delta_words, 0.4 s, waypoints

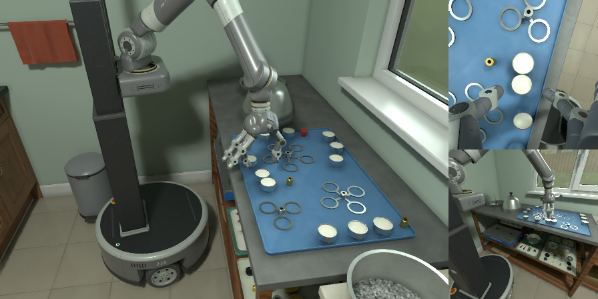R 118 635 928, 5 99 -17, -95 0 -30, 73, tips 0 -49 176, 30 125 157, 0 47 178, -30 125 157. Base. Camera 1508, -1 54 84, 100 2 0

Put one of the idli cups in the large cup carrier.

R right 2 down 2 near 1 tipaway 0 open 1t500500500i500500499m500500500r500500499
